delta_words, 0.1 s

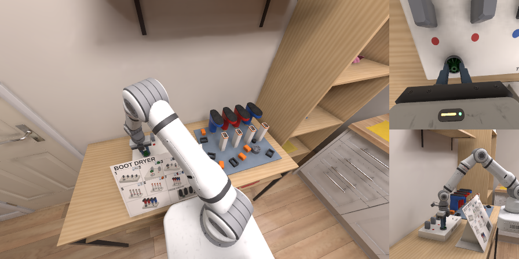R -313 709 468, 1 100 0, 96 -1 29, 25. Base. Head -17 47. Camera 792, 0 73 68, 100 0 0

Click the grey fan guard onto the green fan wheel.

R right 2 up 10 B500500500
